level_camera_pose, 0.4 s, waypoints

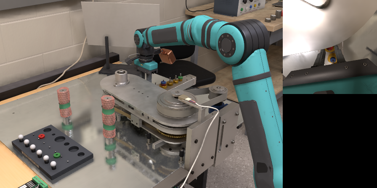R 18 635 1365, 0 100 0, -64 0 77, 31. Base. Camera 730, 0 45 90, 100 0 0
R505659591500600500436500577031 B500500500

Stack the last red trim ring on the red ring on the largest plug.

R500632587500600500436500577031 B500499500
